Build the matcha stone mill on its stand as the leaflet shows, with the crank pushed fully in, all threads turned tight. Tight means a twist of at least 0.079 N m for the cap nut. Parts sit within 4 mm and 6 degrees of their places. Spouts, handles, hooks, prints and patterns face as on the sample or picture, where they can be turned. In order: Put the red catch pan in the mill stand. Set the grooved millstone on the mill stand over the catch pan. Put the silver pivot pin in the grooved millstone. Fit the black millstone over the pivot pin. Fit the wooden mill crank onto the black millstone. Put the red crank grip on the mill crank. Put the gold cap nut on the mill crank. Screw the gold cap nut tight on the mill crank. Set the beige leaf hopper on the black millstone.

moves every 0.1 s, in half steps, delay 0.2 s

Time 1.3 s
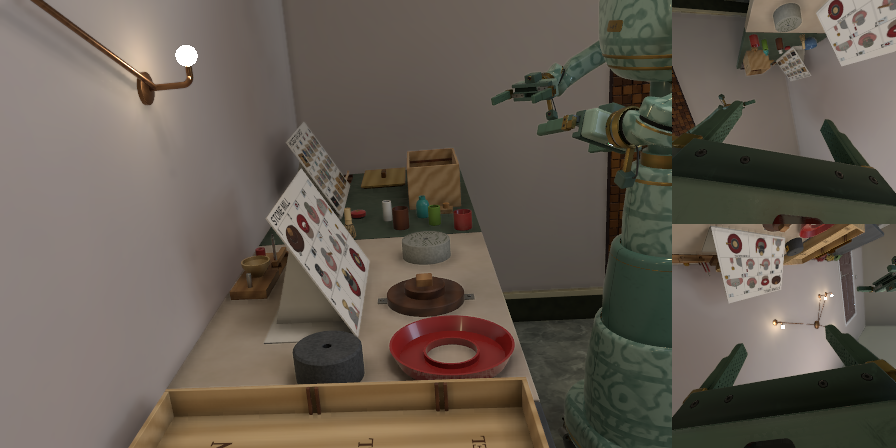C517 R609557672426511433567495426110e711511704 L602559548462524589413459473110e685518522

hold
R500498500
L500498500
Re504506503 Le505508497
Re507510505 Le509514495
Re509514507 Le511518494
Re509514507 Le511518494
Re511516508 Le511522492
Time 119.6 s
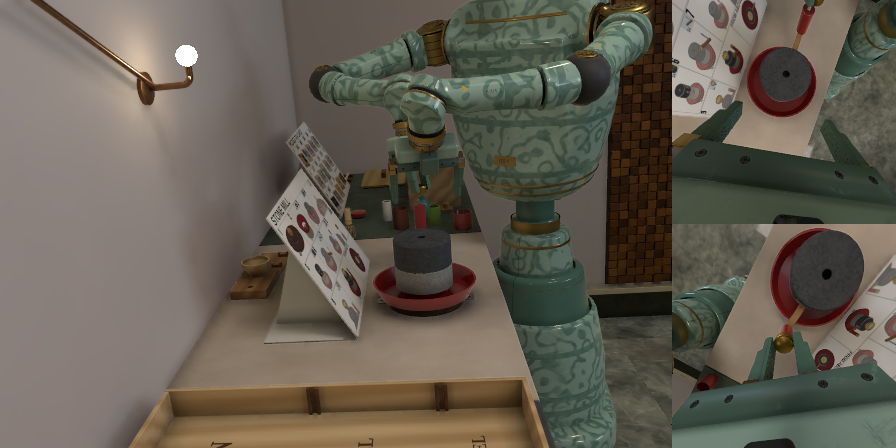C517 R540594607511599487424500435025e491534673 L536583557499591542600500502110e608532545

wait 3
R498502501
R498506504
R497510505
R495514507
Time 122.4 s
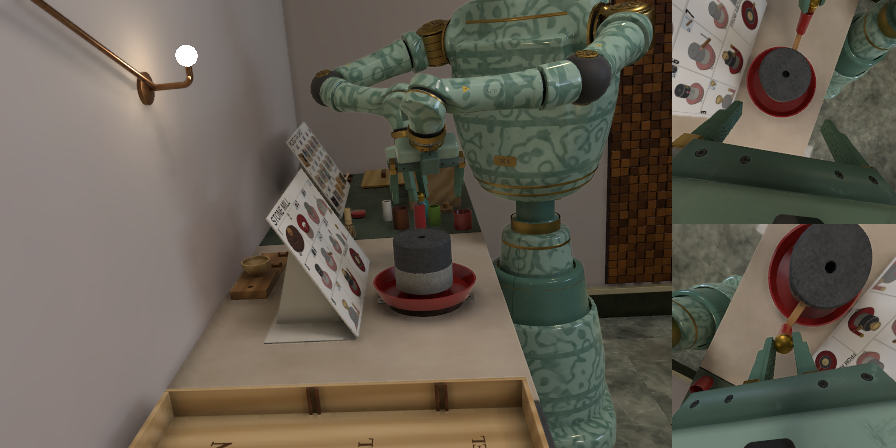C517 R539599608511599487424500435024e492538675 L536583557499591542600500502110e608532545

R502500499
R502504499
R502510499
R502512499
R500514500
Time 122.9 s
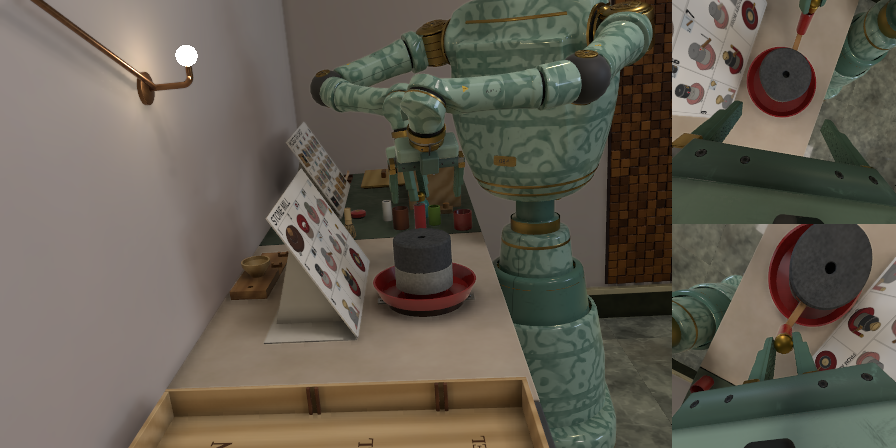C517 R539599608511599487424500435024e492537674 L536583557499591542600500502110e608532545

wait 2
R500512500
R500508500
R498504501
R498500504
R498498504
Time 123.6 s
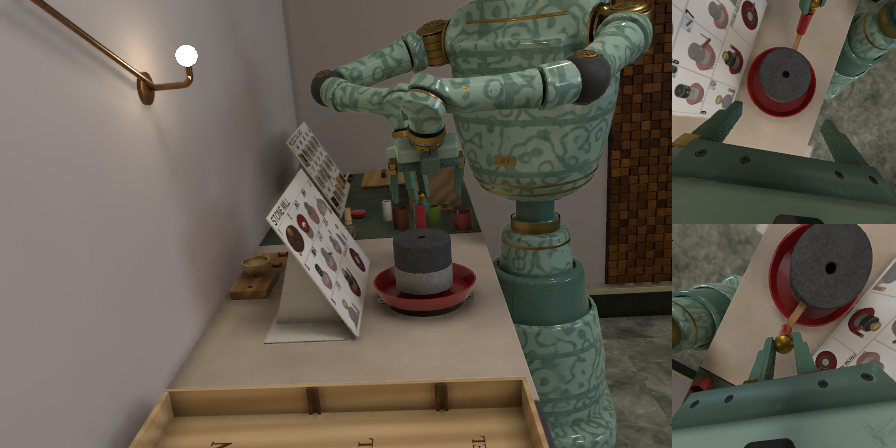C517 R539599608511599487424500435024e492538674 L536583557499591542600500502110e608532545

R498500507
R500504506
R500508503
R500510503
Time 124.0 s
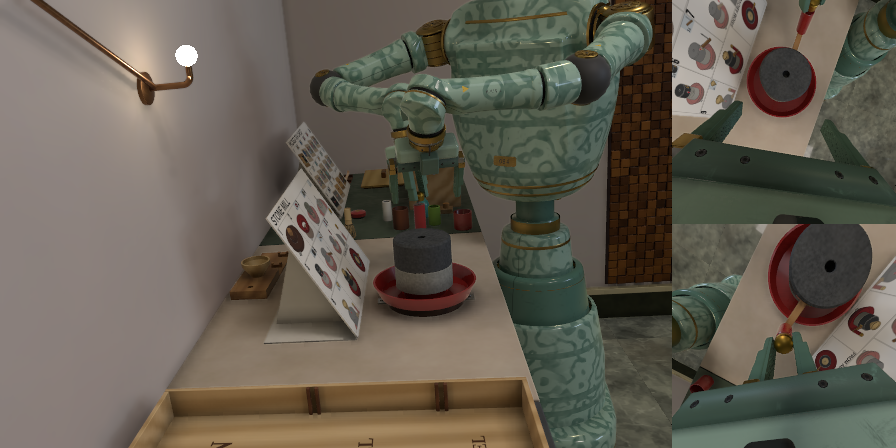C517 R539599609511599487424500435024e491538676 L536583557499591542600500502110e608532545

R500508503
hold
hold
hold
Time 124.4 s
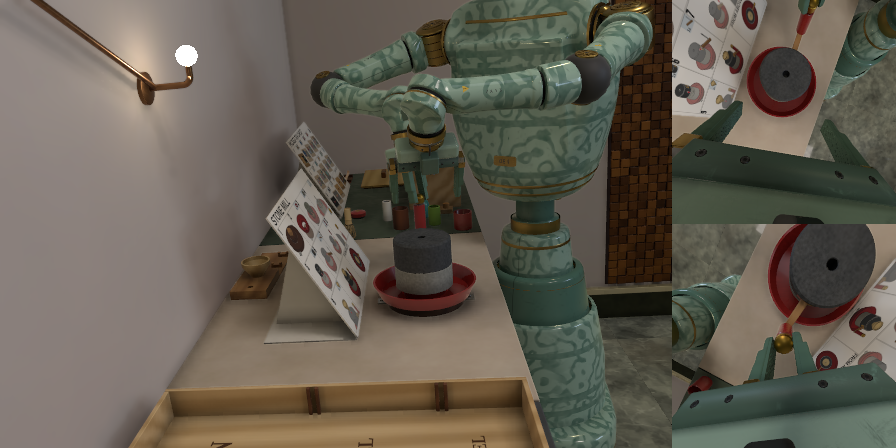C517 R539600609511598487424500435024e492538676 L536583557499591542600500502110e608532545

R498504501501504502500
R498504501501510502500
R498504501501520502500
R498502501503530500500
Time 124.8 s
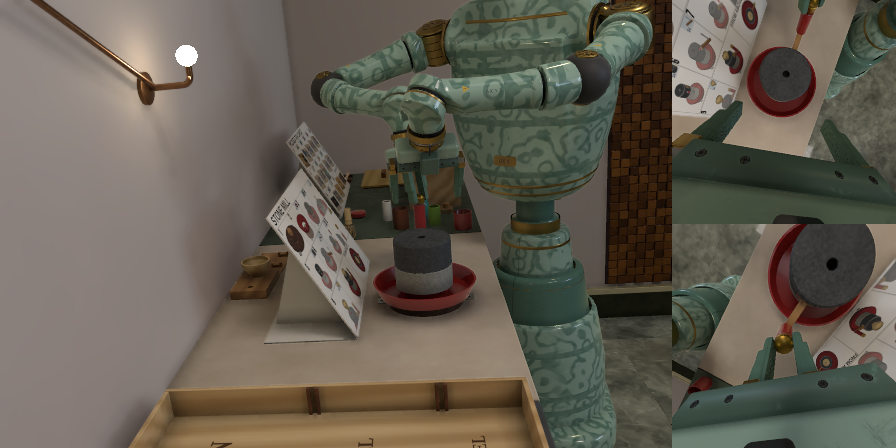C517 R539600609511598486424500436024e492538676 L536583557499591542600500502110e608532545

R498502501503536500500
R498502501501538502500
R498502501501540502500
R498502501500540500500
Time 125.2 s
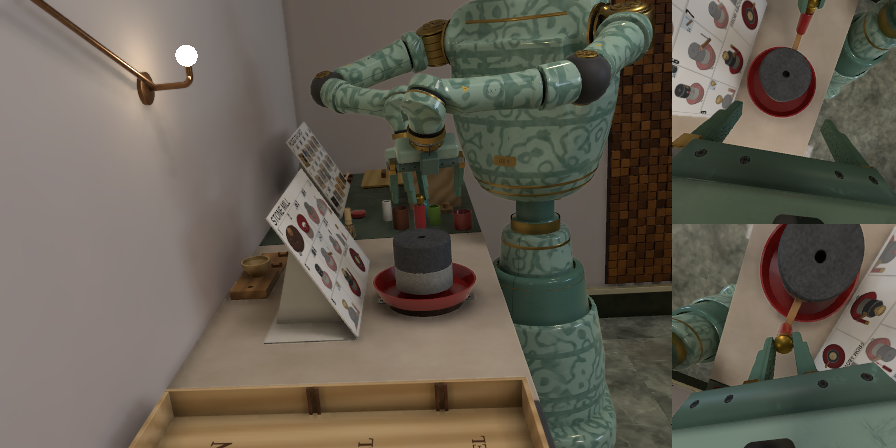C517 R539600609508598485413500451024e492538676 L536583557499591542600500502110e608532545

R500502503500540500500
R500502503503540500500
R500502503503540500500
R498502501503542500500
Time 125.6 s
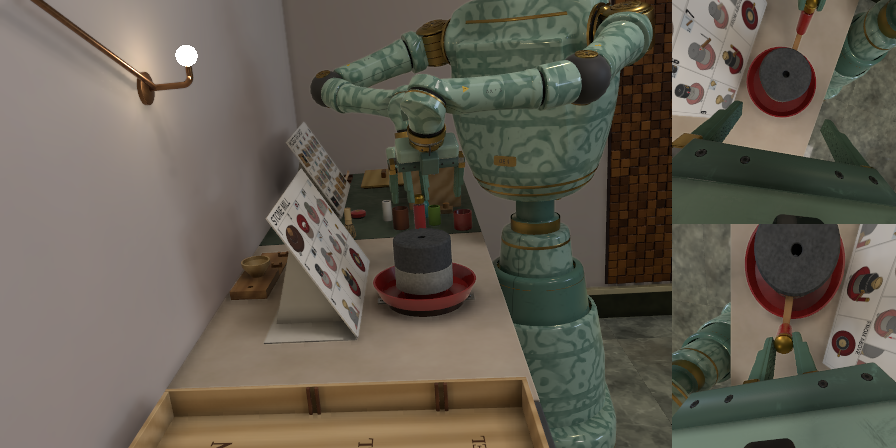C517 R538600609504598482403499477024e492538675 L536583557499591542600500502110e608532545

R498502501501542502500
R498502501500540500500
R501502502502540499500
R500502503502540499500
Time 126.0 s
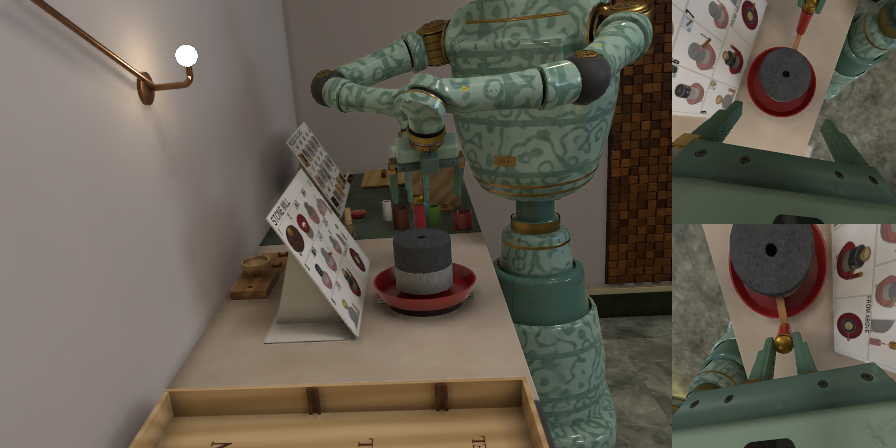C517 R538600609498598483400499506024e492537673 L536583557499591542600500502110e608532545

R500502503503540500500
R500502503501540502500
R500502503501540502500
R501502502502542499500
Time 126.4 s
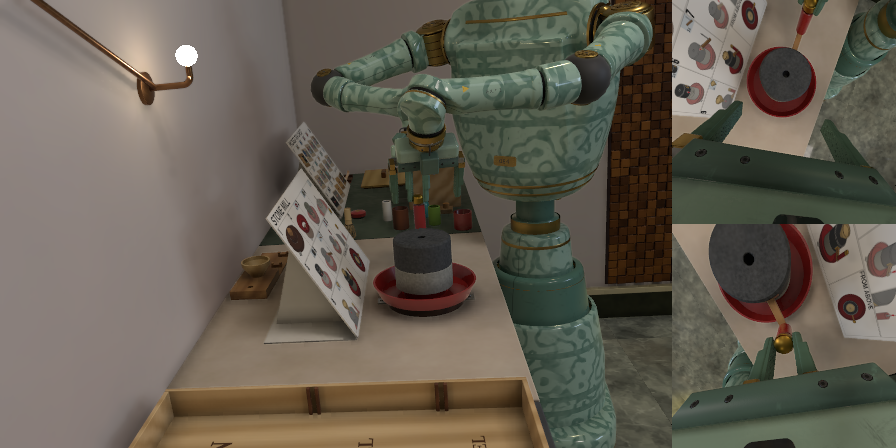C517 R538600609494598484406500534024e492536671 L536583557499591542600500502110e608532545

R500502503502542499500
R500502503500540500500
R500502503500540500500
R500502503502540499500
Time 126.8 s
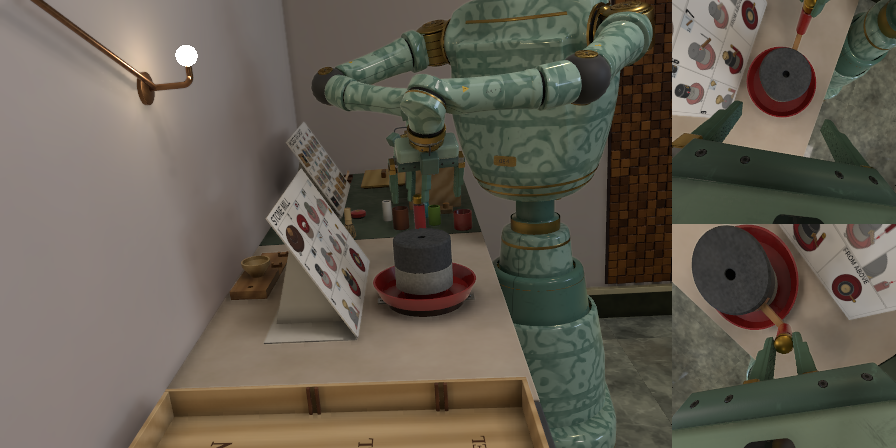C517 R538600609489598486420500560024e493535667 L536583557499591542600500502110e608532545

R500502503502540499500
R501502502502540499500
R501502502500538500500
R500502503500534500500
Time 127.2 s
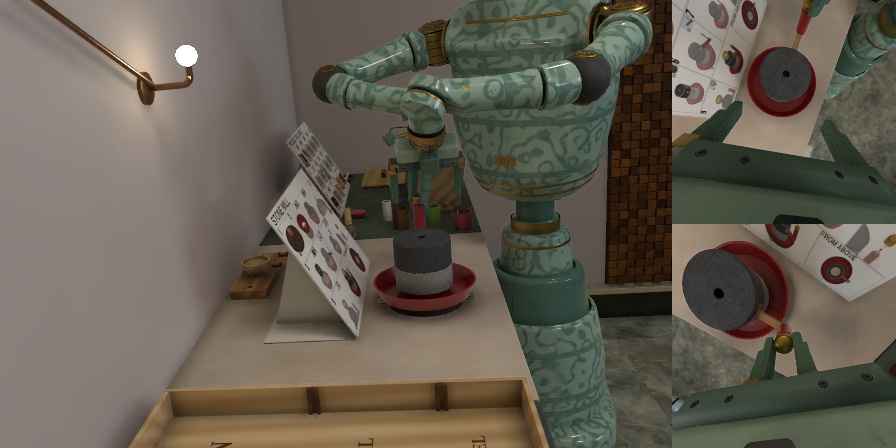C517 R538600609486598490440500580024e494534664 L536583557499591542600500502110e608532545

R500502503500524500500
R501502502502516499500
hold
hold
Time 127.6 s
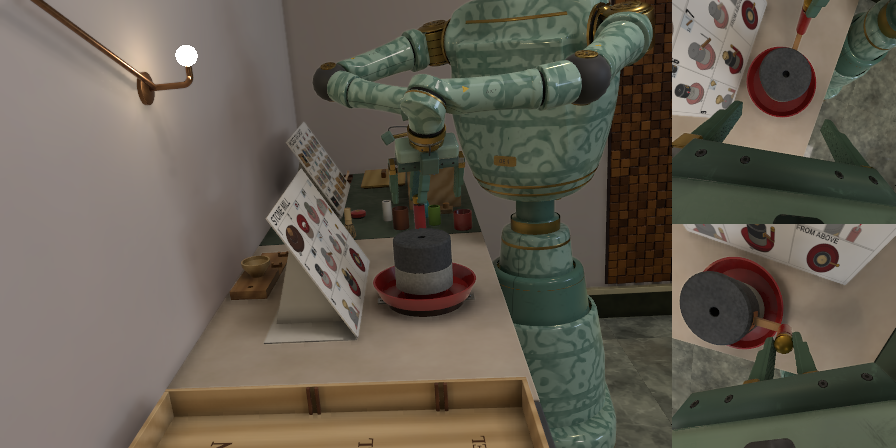C517 R538600609484598493460500591024e494532661 L536583557499591542600500502110e608532545

R500502503500502500512
hold
hold
hold
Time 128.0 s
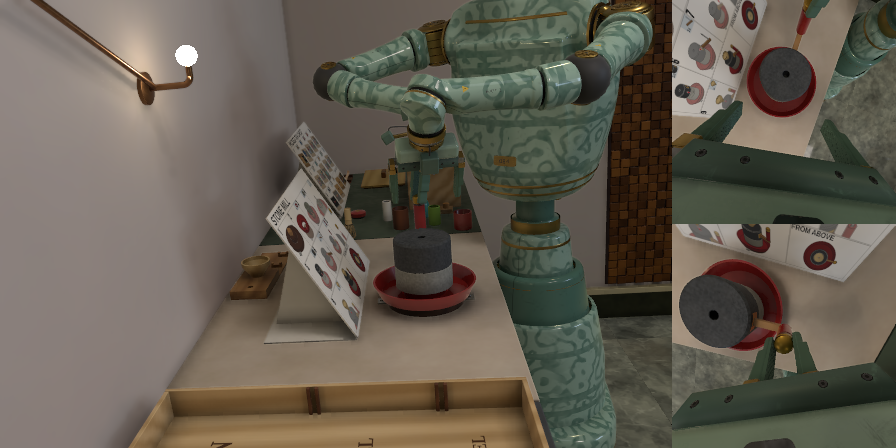C517 R538600609484598494463500593030e494532661 L536583557499591542600500502110e608532545

hold
R502498499502500496500
R502498499504500489500
R502498499505500485500
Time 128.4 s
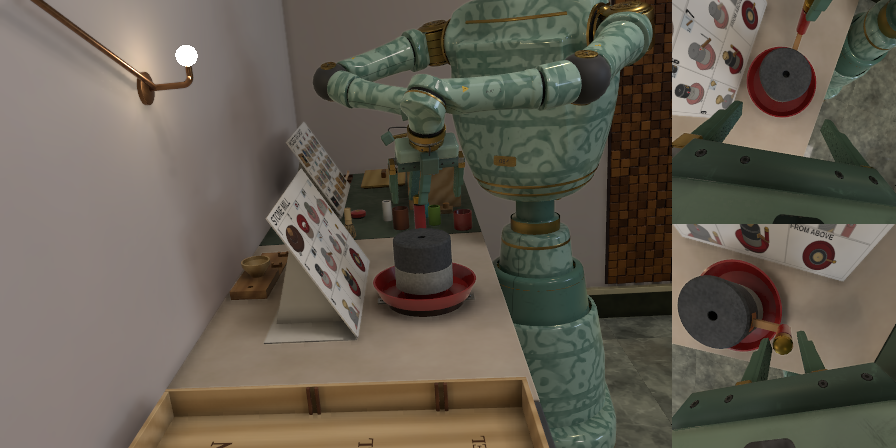C517 R538601609484599494463500593036e494532661 L536583557499591542600500502110e608532545

R503498500507500481500
R503498500506500482500
R502498499505492488500e498510513
R501498502503454495500
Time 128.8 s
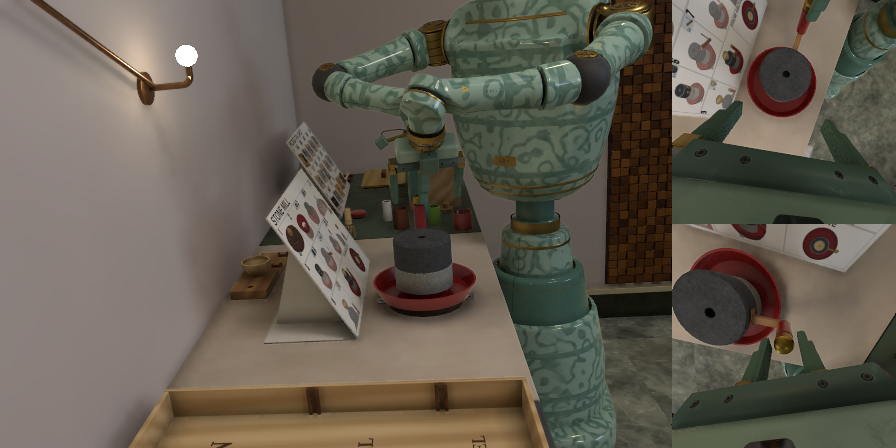C517 R538600609496600499463500593036e494533663 L536583557499591542600500502110e608532545

R501500502502412496500
R501500502499392498500
R500500500500386500500
R500498500500384500500e504520505
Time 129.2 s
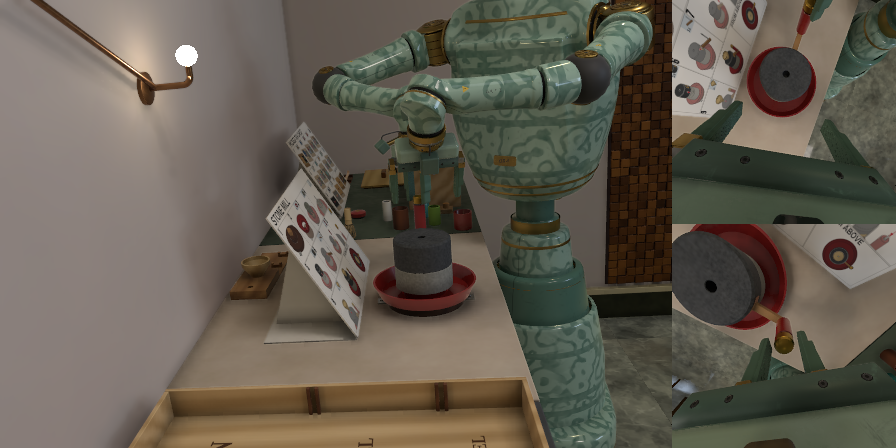C517 R538600609500600500429500570036e494535665 L536583557499591542600500502110e608532545

R500498500500384500500
R501500502500384500500
R501500502500386500500
R501500502499386498500
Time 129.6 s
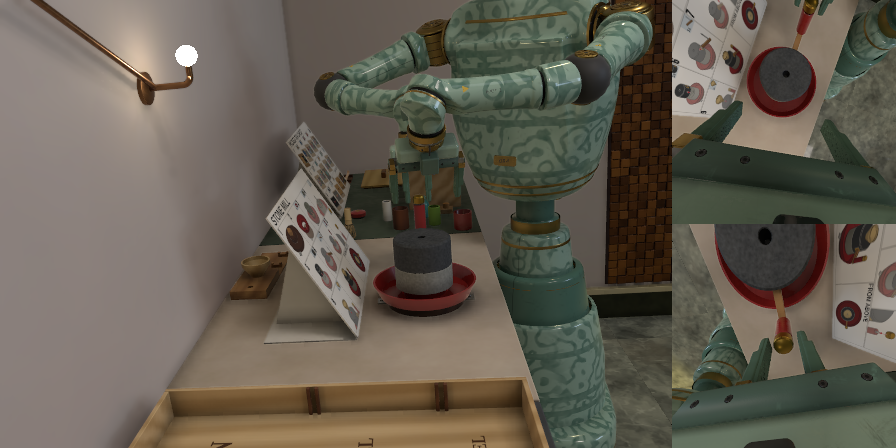C517 R538600609500600500400500495036e494539666 L536583557499591542600500502110e608532545

R500500500499386498500
R500500500500386500500e507522505
R500498500500386500500
R501500502500384500500
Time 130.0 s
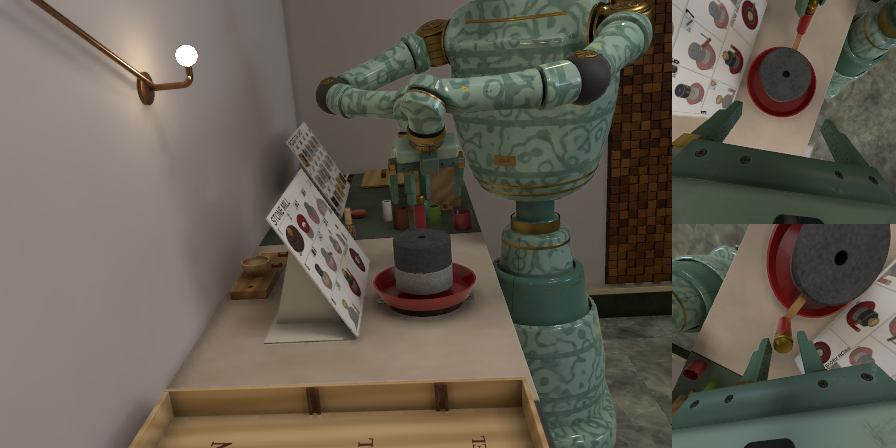C517 R538600609500600500436500423036e495542667 L536583557499591542600500502110e608532545

R501500502500386500500
R503500500499386498500
R500498500499386498500e507522505
R500500500499386498500
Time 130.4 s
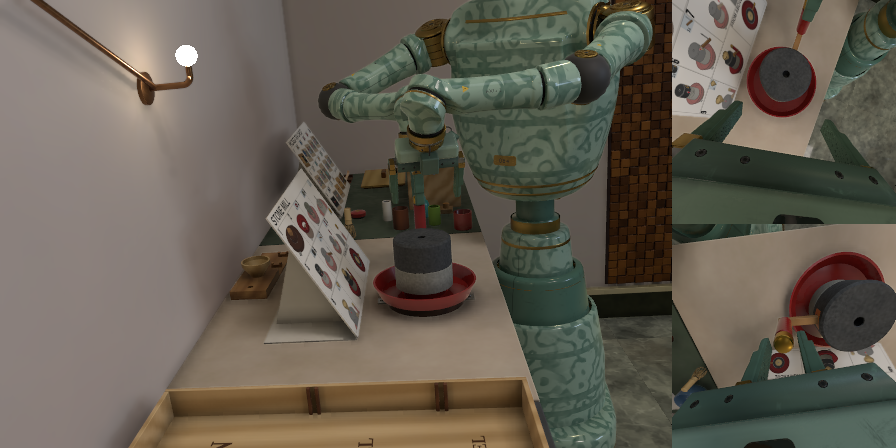C517 R538600609500600501514501401036e496545668 L536583557499591542600500502110e608532545

R501500502500386500500
R501500502500384500500
R501498502499386498500
R500500500499388498500e511524507
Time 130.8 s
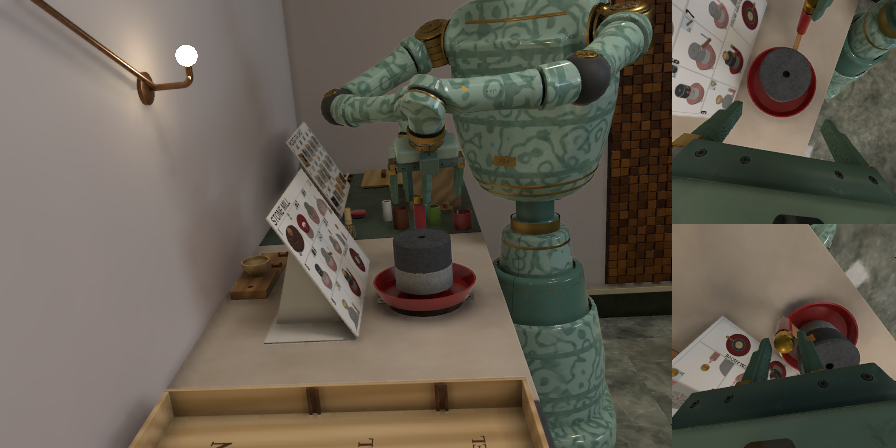C517 R538600609500600501583500444036e497549669 L536583557499591542600500502110e608532545

R500500500499386498500
R501500502500386500500
R501498502500386500500
R500498500499386498500e512522505
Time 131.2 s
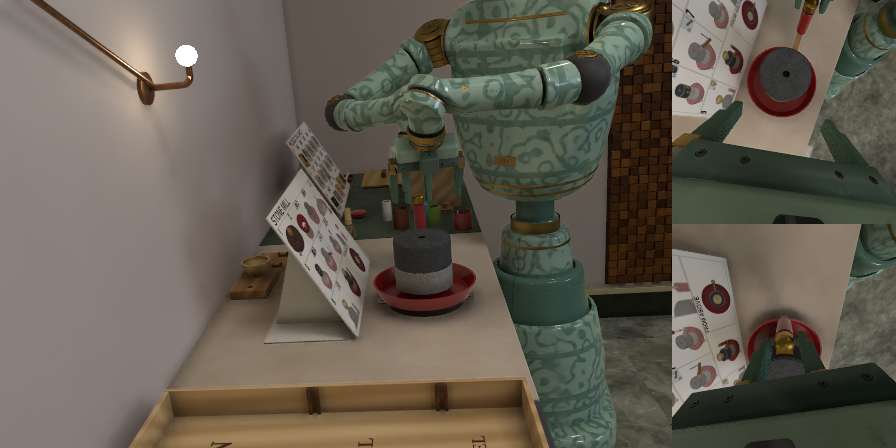C517 R538600609500600500597500523036e499553670 L536583557499591542600500502110e608532545

R500500500499394498500
R501500502500432500500
hold
R500500500500496500500
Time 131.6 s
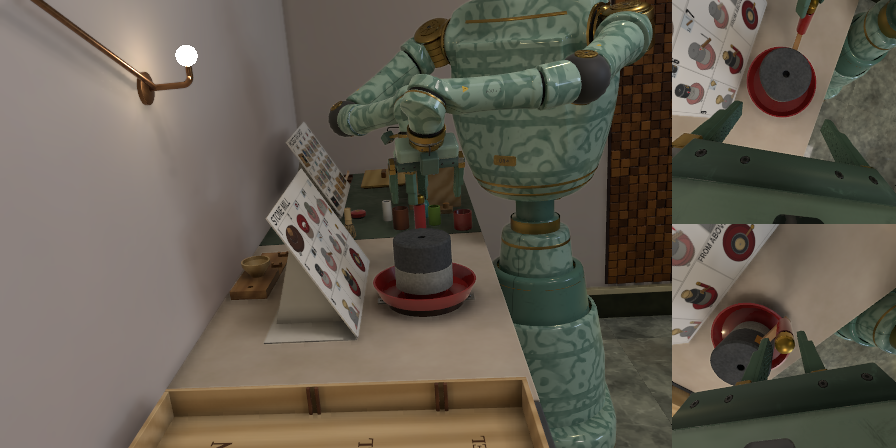C517 R538600609500600500554500584036e502557671 L536583557499591542600500502110e608532545

R500500500
hold
R501498502500500500485
hold
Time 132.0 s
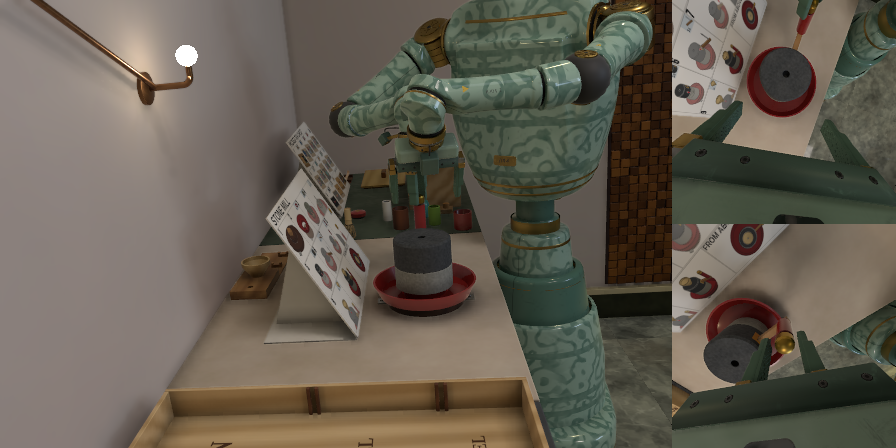C517 R538600609500600500550500587036e502558671 L536583557499591542600500502110e608532545

hold
hold
R500500500500508500500
R500500500500546500500
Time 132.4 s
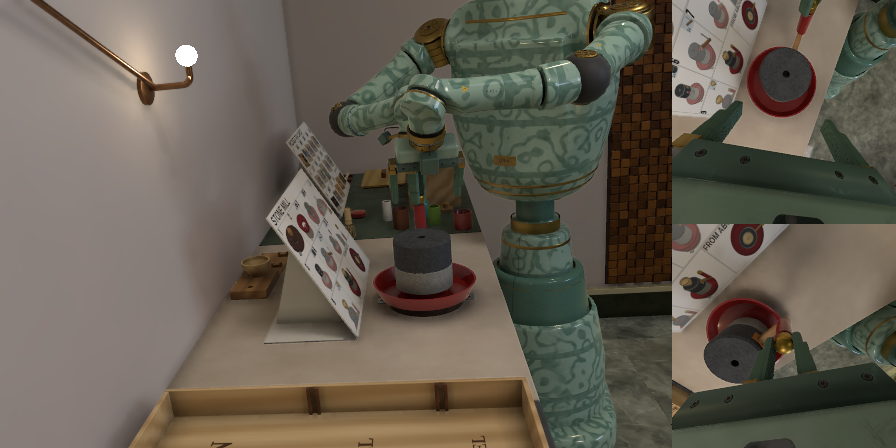C517 R538600609500600500549500587024e502558671 L536583557499591542600500502110e608532545

R500500500500588500500
R500500500501610502500e492484497
R500500500501614502500
R500500500500614503500
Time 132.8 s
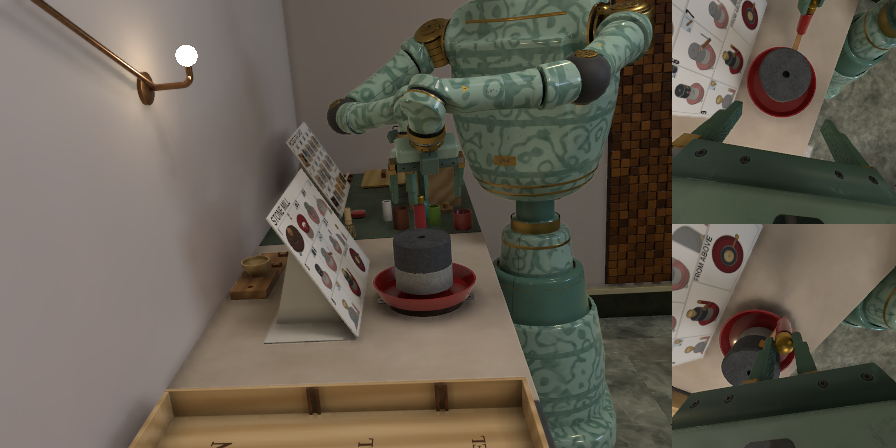C517 R538600609500600500581500559024e501556670 L536583557499591542600500502110e608532545

R500500500500614503500
R500498500500612503500
R500498500501614502500e493486495
R500498500501614502500
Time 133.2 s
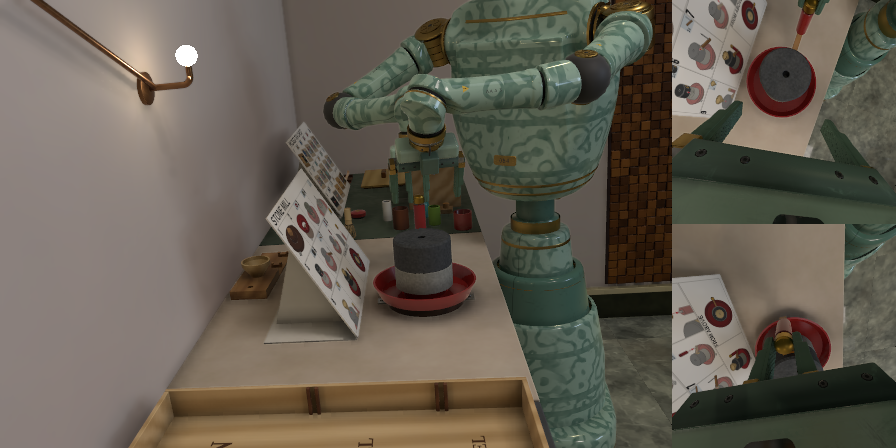C517 R538600609500600500598500481024e499552670 L536583557499591542600500502110e608532545

R500500500501614502500
R498500501500612503500
R498500501501614502500
R498498501501614502500e495484494
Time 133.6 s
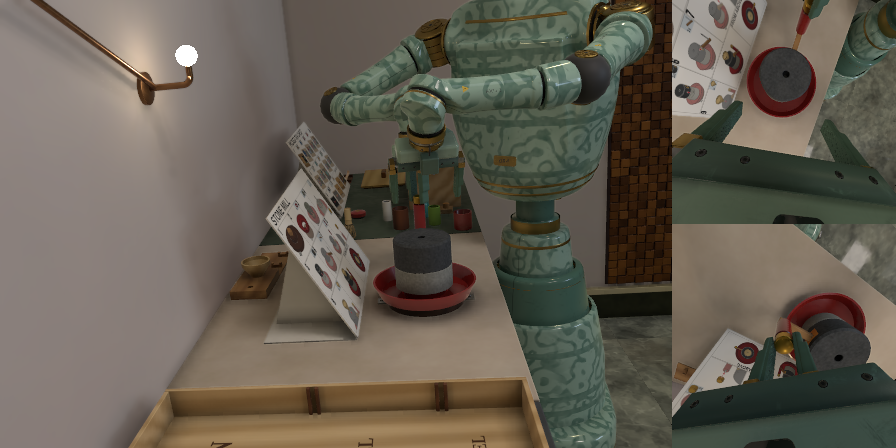C517 R538600609501600500553500415024e497548669 L536583557499591542600500502110e608532545

R500498500501614502500
R501500502501614502500
R501498502501614502500
R501498502503612500500
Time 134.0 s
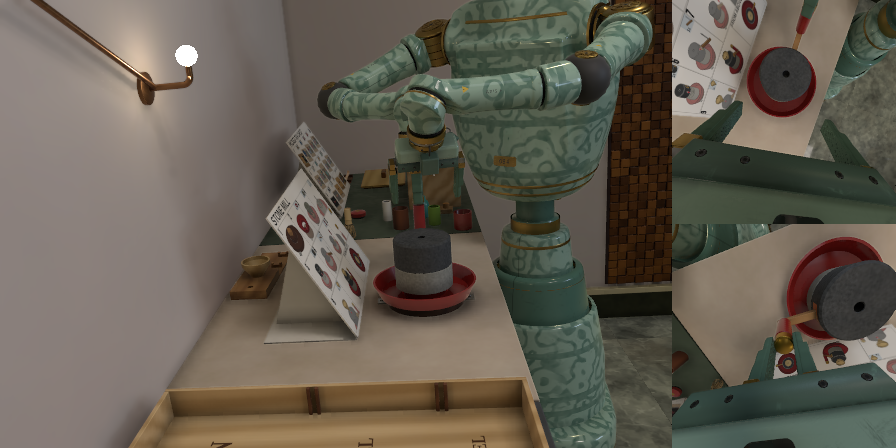C517 R538600609500600499473499404024e496545668 L536583557499591542600500502110e608532545

R500498500503612500500e496486495
R501498502500614500500
R500498503500614500500
R500498503501616502500
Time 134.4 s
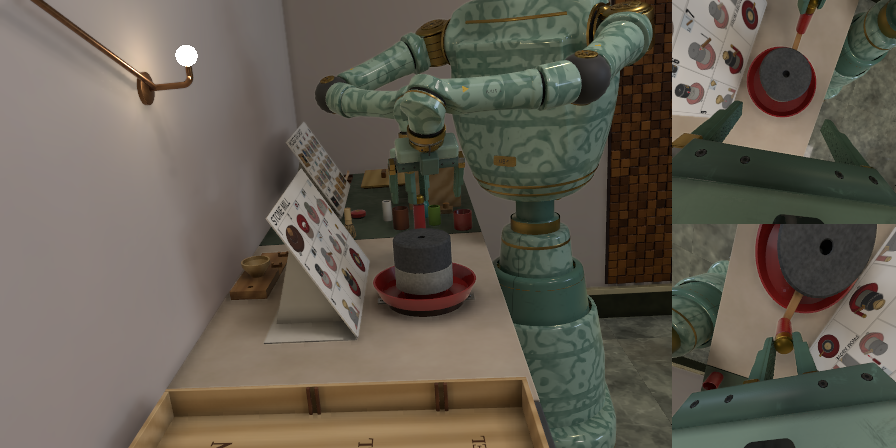C517 R538600609500600500411500453024e495541667 L536583557499591542600500502110e608532545

R501498502501614502500
R501498502501614502500e499488496
R501498502500614500500
R498498501500614500500
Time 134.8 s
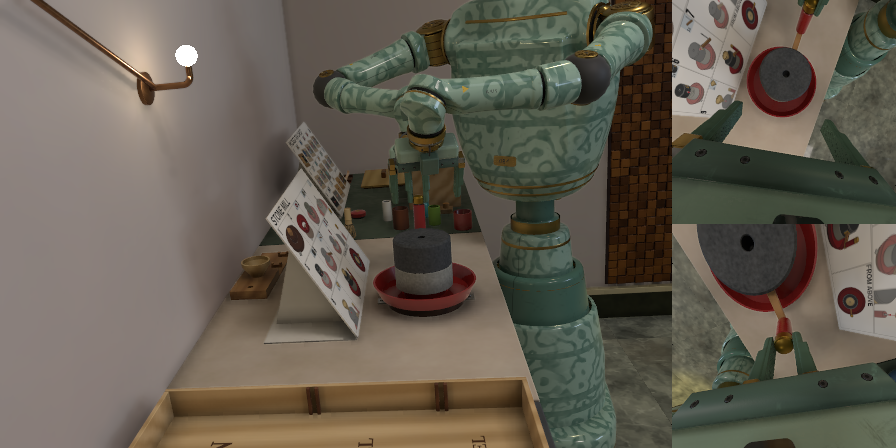C517 R538600609500600500406500534024e494537666 L536583557499591542600500502110e608532545

R498498501501614502500
R500498500501614502500
R501498502501606502500
R501498502501568502500
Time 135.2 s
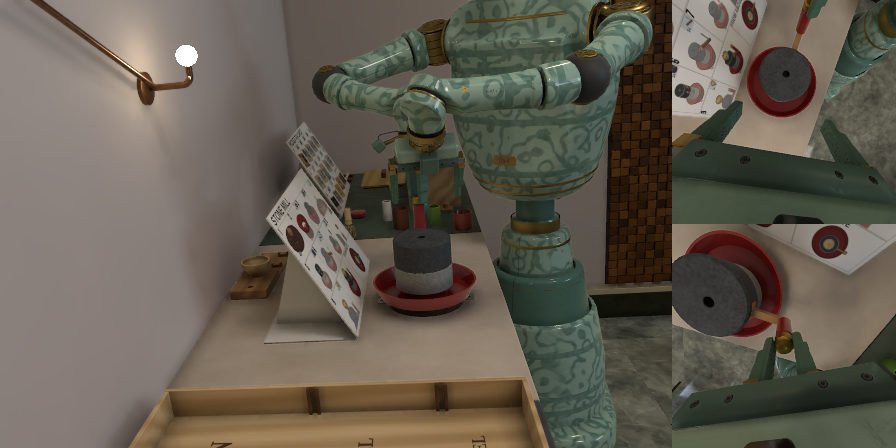C517 R538600609500600500462500592024e493534665 L536583557499591542600500502110e608532545

hold
hold
hold
R500498503500500500511
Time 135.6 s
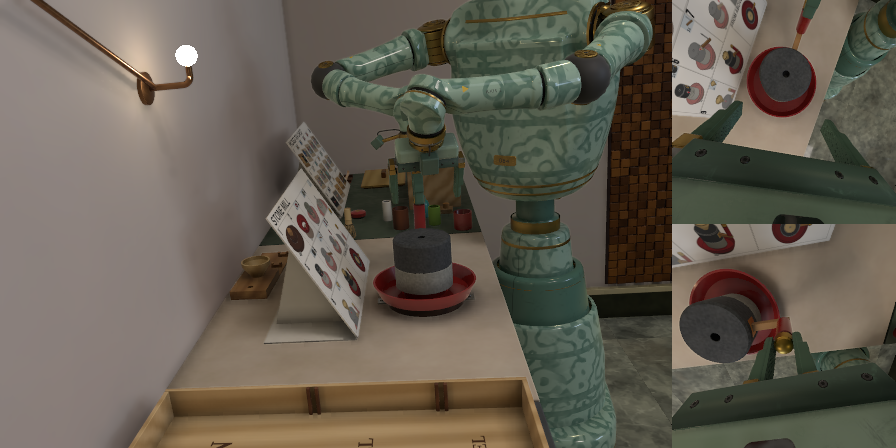C517 R538600609500600500501500600024e493532664 L536583557499591542600500502110e608532545

hold
hold
R500500500
R502500499500476500500
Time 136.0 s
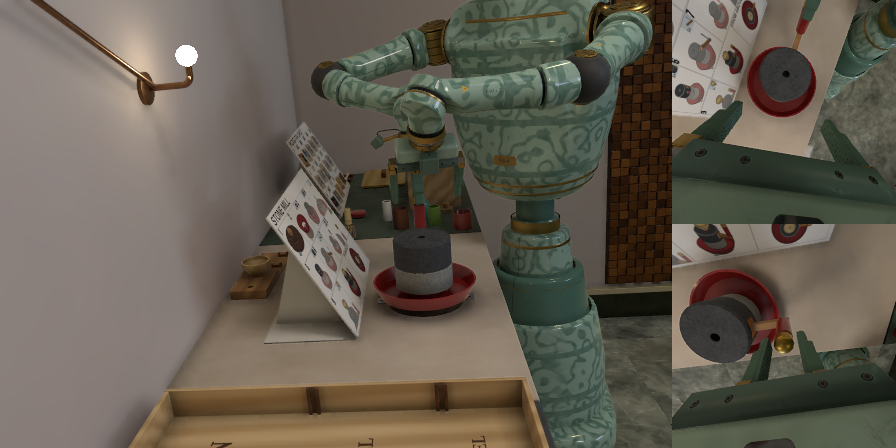C517 R538600609500600500501500600035e493532665 L536583557499591542600500502110e608532545

R502500499500432500500e501516502
R500498500500398500500
R500500503500388500500
R501500502500386500500
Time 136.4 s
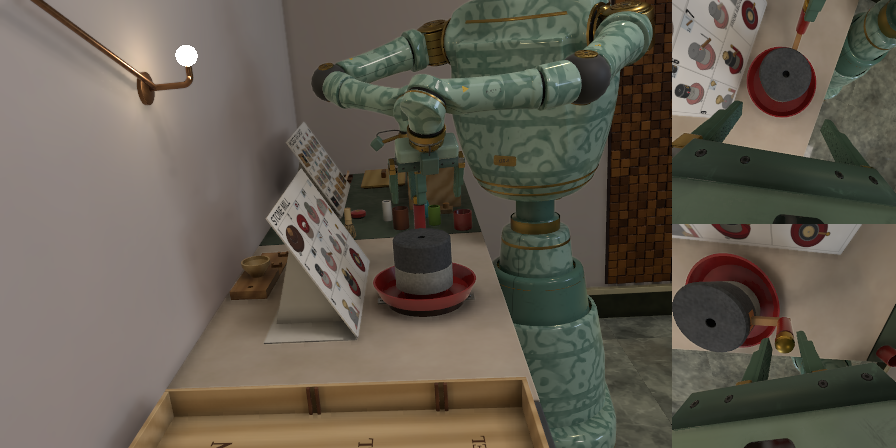C517 R538600609500600500470500595035e493533665 L536583557499591542600500502110e608532545

R501500502500386500500e504520505
R500498500502386499500
R500500500500388500500
R501500502500386500500
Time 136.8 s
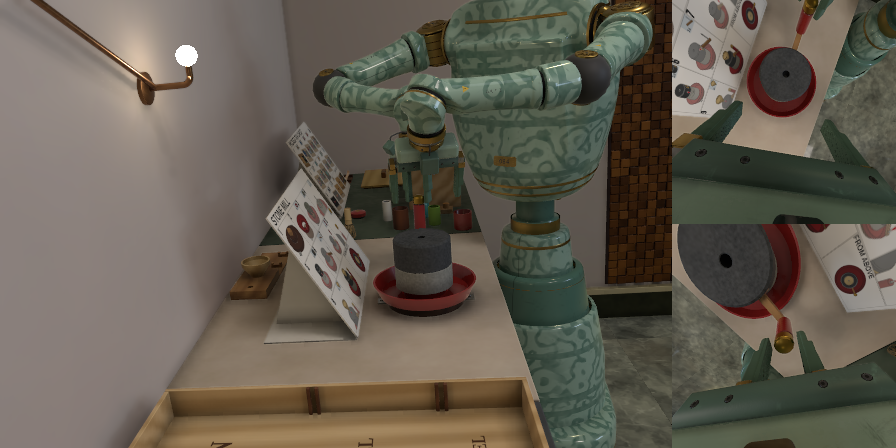C517 R538600609500600500409500542035e494536666 L536583557499591542600500502110e608532545

R501500502500386500500
R501498502499386498500e505520506
R501500502499388498500
R500500500500386500500
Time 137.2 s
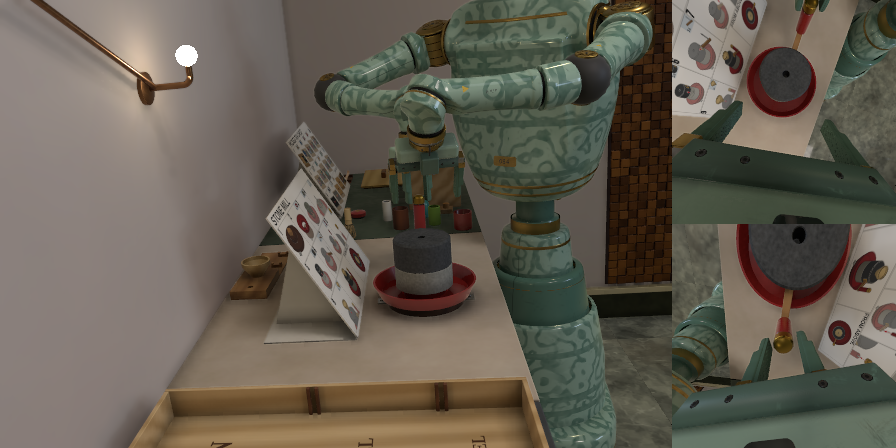C517 R538600609500600500407500462035e494539666 L536583557499591542600500502110e608532545

R500500500500386500500
R501498502500386500500e507520505
R501498502500386500500
R500500500500386500500
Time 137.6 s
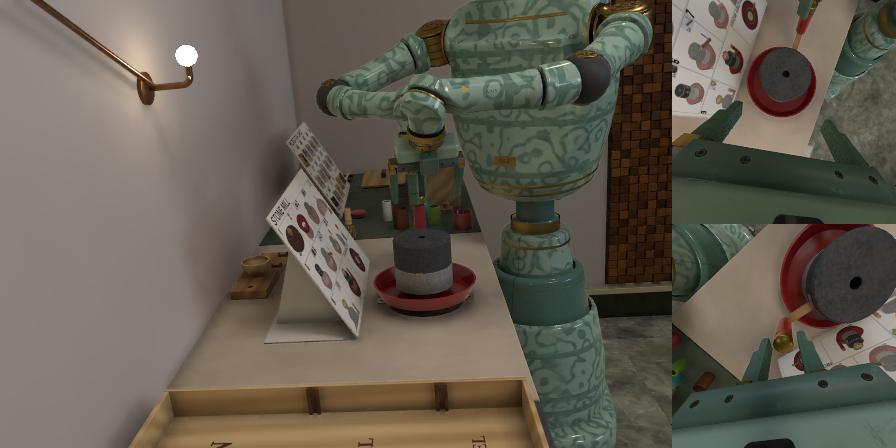C517 R538600609500600500465500407035e495543667 L536583557499591542600500502110e608532545

R500500500499386498500
R500500500499388498500
R501498502499386498500
R501500502500386500500e510522505
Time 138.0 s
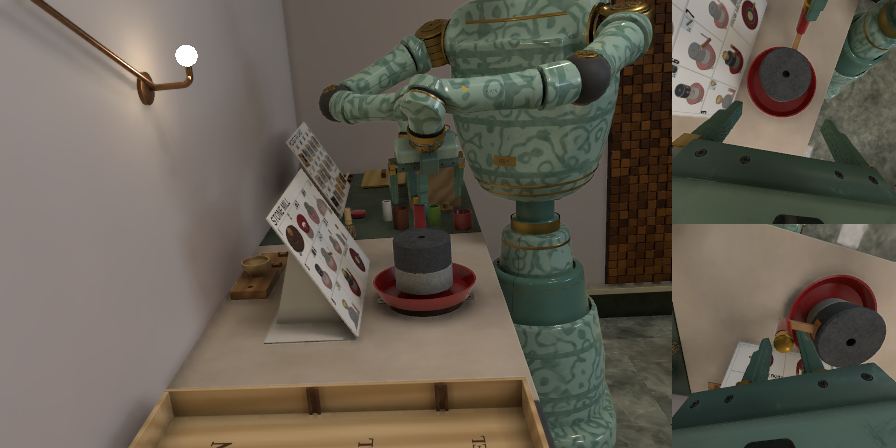C517 R538600609500600500544500410035e497547668 L536583557499591542600500502110e608532545

R501500502500386500500
R502500499499386498500
R500498500499384498500
R501500502500388500500e510522505
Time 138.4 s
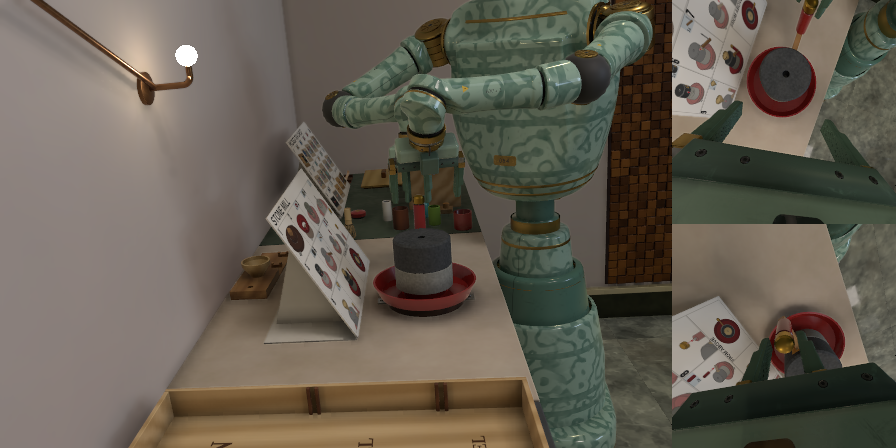C517 R538600609500600501596500472035e498551669 L536583557499591542600500502110e608532545

R501500502500386500500
R501500502499386498500
R500498500499384498500
R500500500500410500500
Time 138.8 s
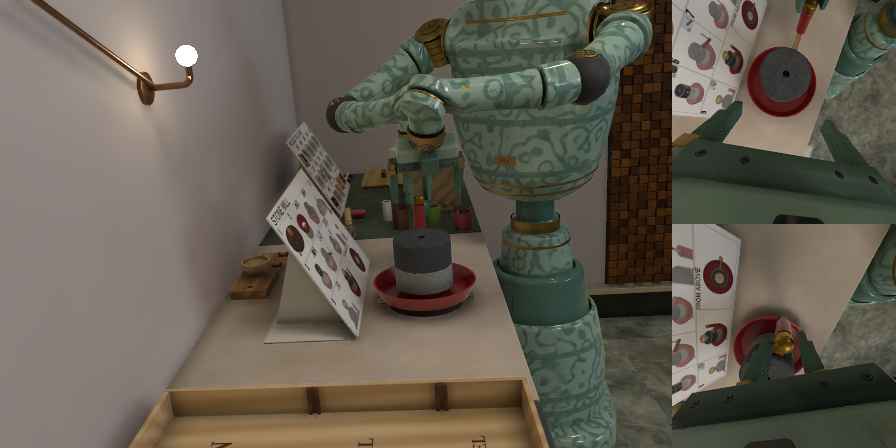C517 R538600609500600500586500551035e500555670 L536583557499591542600500502110e608532545

R500500500500456500500e507512499
R501500502500488500500
R501498502
hold
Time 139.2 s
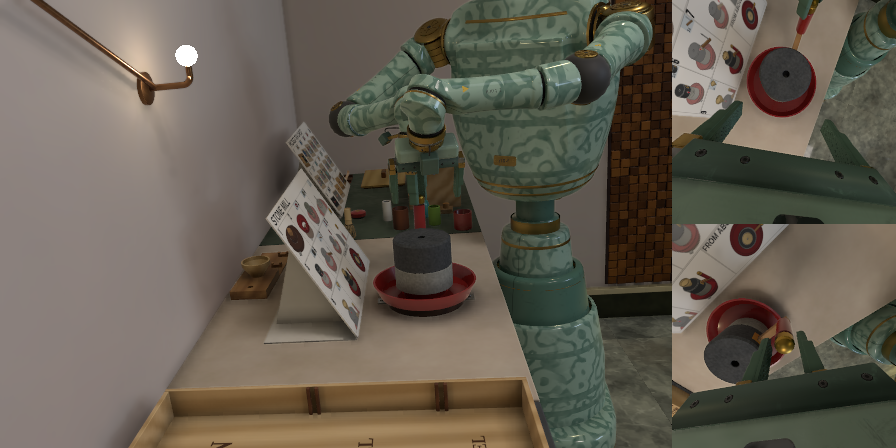C517 R538600609500600500550500587035e502558670 L536583557499591542600500502110e608532545

R500498500500500500486
hold
hold
hold
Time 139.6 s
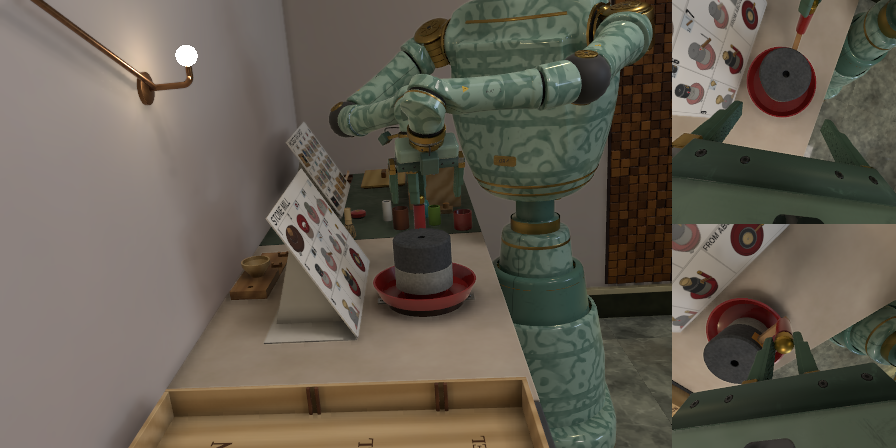C517 R538600609500600500549500587026e502558671 L536583557499591542600500502110e608532545

R502500499500526500495
R502500499500570500500
R500500500500600500500
R500500500501612502500e492484499
R500500500501614502500
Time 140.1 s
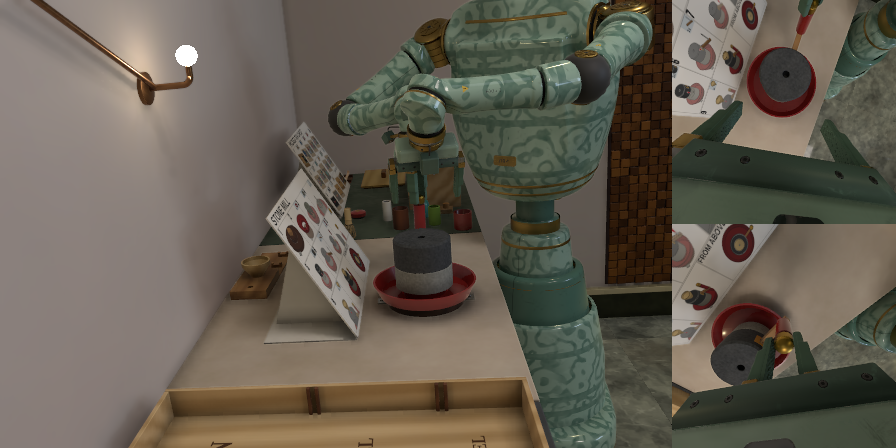C517 R538600609500600500567500574026e501556670 L536583557499591542600500502110e608532545

R500500500500614503500
R500500500500616503500
R500500500500614500500
R500500500500612500500e493486498
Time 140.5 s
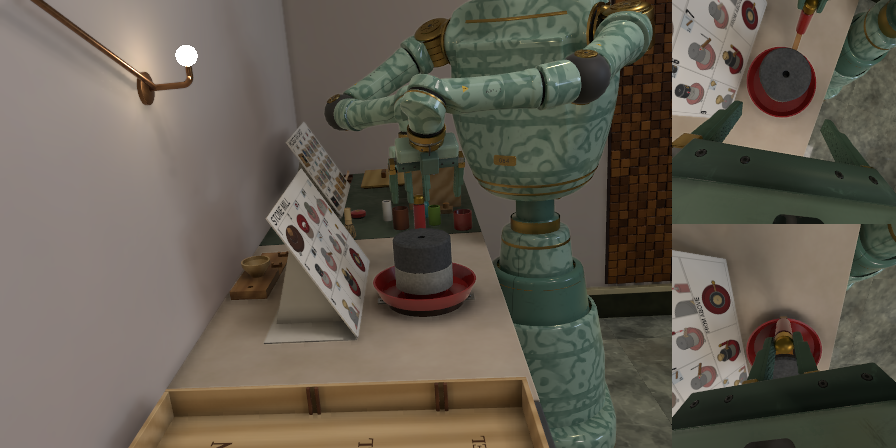C517 R538600609500600500600500502026e499552670 L536583557499591542600500502110e608532545

R500498500501614502500
R500498500501614502500
R500498500501614502500
R500500500501614502500e496486495
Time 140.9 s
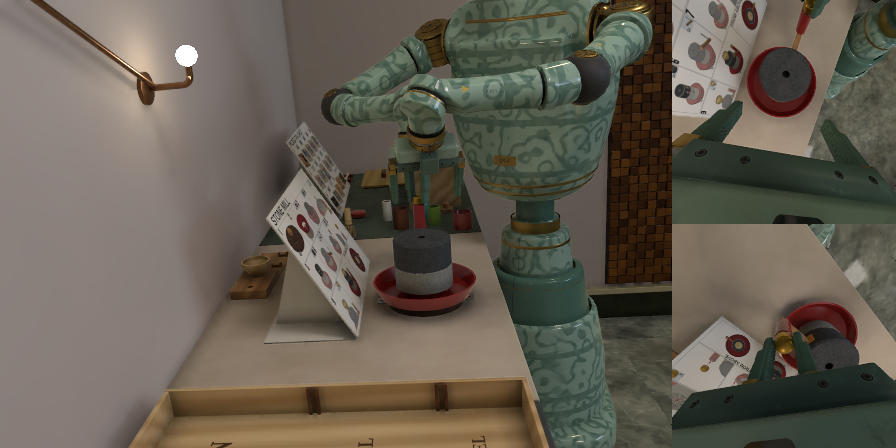C517 R538600609501600500569500428026e497549669 L536583557499591542600500502110e608532545

R500500500501612502500
R500500503501614502500
R500500503501614502500
R501498502503614500500
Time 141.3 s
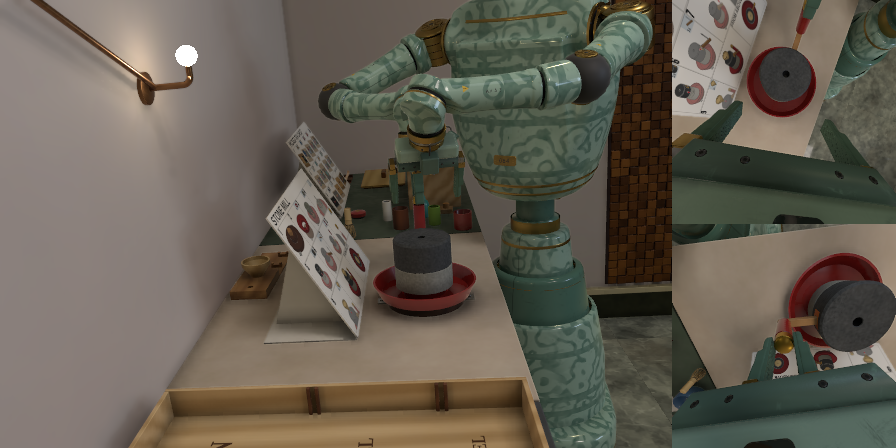C517 R538600609500600500493500400026e496545668 L536583557499591542600500502110e608532545

R501498502503612500500e496486493
R501498502501614502500
R501498502500614500500
R501498502500614500500
